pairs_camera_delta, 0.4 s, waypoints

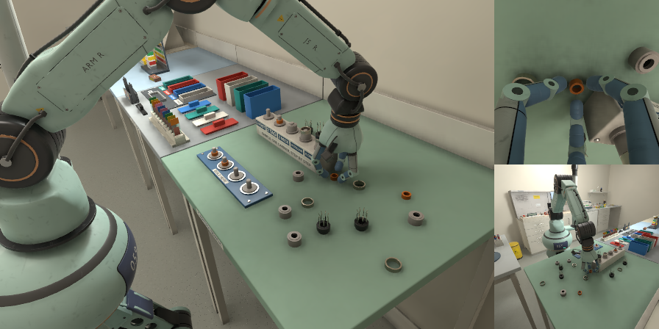R 212 19 808, 4 75 66, -48 -56 67, 29, tips 0 -22 146, 20 11 147, -20 11 146. Base. Camera 497, -11 -83 -54

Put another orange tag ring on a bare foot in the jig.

position x=-1 y=+1 z=+1 grip=-7 thumb thumb_x=+0 thumb_y=+2 thumb_z=+0 index index_x=-4 index_y=-2 index_z=-1 middle middle_x=+3 middle_y=-2 middle_z=-1 | base forward=+0 left=+0 turn_left=+0.0
